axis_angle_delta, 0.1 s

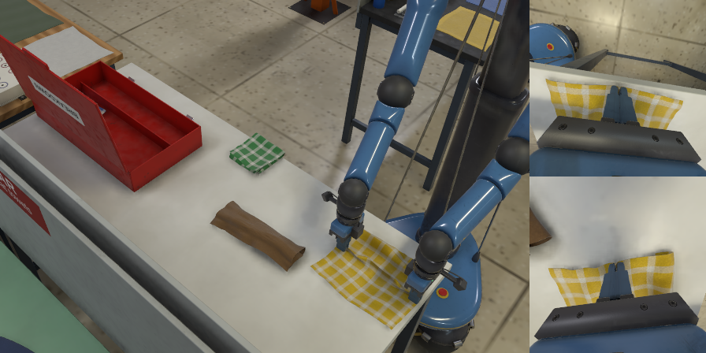R 568 -68 14, 0 0 -100, -100 0 0, 3. L 570 177 14, 0 1 -100, 100 0 0, 4. Base. Camera 1457 400 1305, -52 -46 -72, -68 74 3

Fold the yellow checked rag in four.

right position: 0.0 0.0 -0.4; rotation: 0.55 0.82 0.12 0.2; gripper: 0.0
left position: -0.1 0.0 -0.5; rotation: -0.09 1.00 0.01 0.2; gripper: 0.0
base: 0.0 0.0 0.0
